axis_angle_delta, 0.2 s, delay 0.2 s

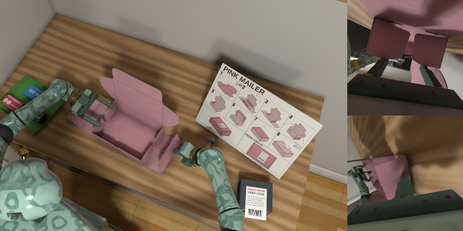R 523 -197 871, 11 70 -70, -2 -71 -71, 0. L 531 133 907, -6 -97 -23, 100 -6 0, 84. Base. Camera 107 -379 2100, 41 19 -89, 42 -91 0

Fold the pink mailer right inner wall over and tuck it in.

right position: 0.2 1.1 1.3; rotation: -0.77 0.52 0.37 0.5; gripper: 0.0
left position: -0.2 0.1 -1.3; rotation: 0.97 -0.02 -0.24 1.5; gripper: 8.5
base: 0.0 0.0 0.0
